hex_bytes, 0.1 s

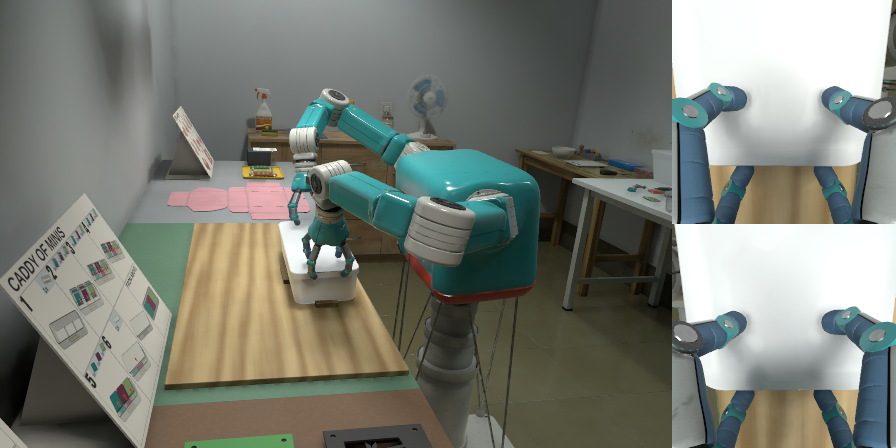R -52 433 1419, 10 96 -25, -81 23 55, 76, tips 0 -44 123, 45 0 123, 0 45 123, -45 0 123. L 3 439 1120, -1 95 32, 56 -26 79, 76, tips 0 45 124, 44 0 123, 0 -45 123, -45 0 123. Base. Camera 1323, 2 30 95, 100 -5 0

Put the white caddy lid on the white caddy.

7F380F80880080080083A8008008008008008008008008008008008007F27F5807800800800833800800800800800800800800800800800800800800800
